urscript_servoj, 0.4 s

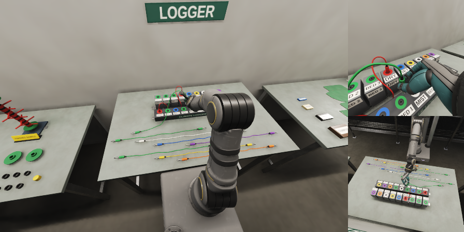R joints 8 21 5 117 36 -15 27, 595 -29 1002, 58 39 -72, 57 -82 1, 3, tips 13 28 104, 13 50 106, 6 38 54. Torso joints 578. Base. Camera 15 147 1546, 63 -10 -77, -16 -99 0
servoj([0.1324, 0.3620, 0.0806, 2.0334, 0.6223, -0.2643, 0.4781])
rq_move(245)
set_thumb([0.013, 0.028, 0.104])
set_index([0.013, 0.050, 0.106])
set_middle([0.006, 0.038, 0.054])
set_torso([0.578])
set_base([0.000, 0.000, 0.0000])

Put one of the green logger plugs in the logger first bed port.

servoj([0.1693, 0.4327, 0.1390, 2.0275, 0.5517, -0.3371, 0.5512])
rq_move(255)
set_thumb([0.014, 0.034, 0.103])
set_index([0.014, 0.043, 0.104])
set_base([0.000, 0.000, -0.0001])
